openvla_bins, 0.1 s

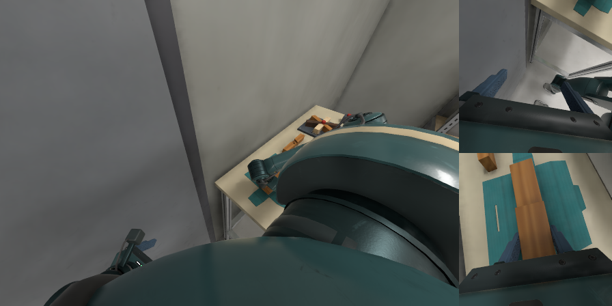R 191 127 681, 46 33 83, 62 55 -56, 56. L -173 283 422, 27 24 93, 87 35 -34, 110. Base. Head -42 44. Camera 604, 0 -72 -70

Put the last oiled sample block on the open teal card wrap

130 130 130 128 128 128 108 128 128 128 128 128 128 255 128 128 128 128 128
